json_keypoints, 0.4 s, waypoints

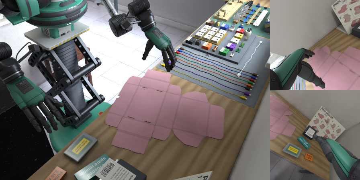R 424 -428 991, 0 0 -100, 100 0 0, 16, tips 58 97 82, 27 134 107, 4 123 122, -16 125 113, -39 117 92. L 583 -1 1023, 0 0 -100, -100 0 0, 96, tips 15 12 123, 21 -106 124, 4 -106 125, -13 -107 122, -28 -104 102. Base. Camera 942 -649 1535, -43 61 -67, 81 59 2
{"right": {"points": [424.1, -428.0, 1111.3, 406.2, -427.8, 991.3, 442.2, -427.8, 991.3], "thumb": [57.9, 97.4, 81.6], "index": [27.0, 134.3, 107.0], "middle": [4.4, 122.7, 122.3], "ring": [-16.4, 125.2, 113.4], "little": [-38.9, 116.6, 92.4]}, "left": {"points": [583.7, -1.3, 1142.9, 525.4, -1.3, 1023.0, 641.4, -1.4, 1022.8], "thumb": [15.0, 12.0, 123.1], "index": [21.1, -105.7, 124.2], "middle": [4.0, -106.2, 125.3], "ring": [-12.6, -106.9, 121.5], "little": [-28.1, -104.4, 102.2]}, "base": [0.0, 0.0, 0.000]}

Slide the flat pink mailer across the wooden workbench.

{"right": {"points": [424.2, -428.1, 1111.3, 414.3, -427.9, 991.3, 434.3, -427.9, 991.3], "thumb": [33.8, 80.0, 95.3], "index": [28.6, 111.9, 120.7], "middle": [5.4, 39.7, 65.3], "ring": [-9.7, 36.4, 62.4], "little": [-22.2, 37.3, 55.3]}, "left": {"points": [583.7, -1.5, 1142.9, 525.5, -1.5, 1023.1, 641.5, -1.6, 1022.8]}, "base": [-0.1, 0.1, 0.000]}
